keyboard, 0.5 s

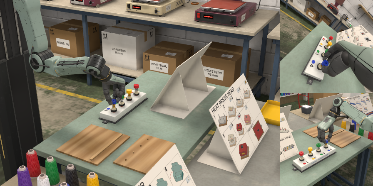R -145 890 1768, 0 100 0, 60 0 80, 19, tips 19 37 148, 31 75 150, 8 76 149, -14 49 76. Base. Camera 988, -1 43 90, 100 2 0

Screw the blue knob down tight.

> a1 r1 w1 e41 x15 thumb 1 3 -1 index 0 -1 0 ring 0 1 -5
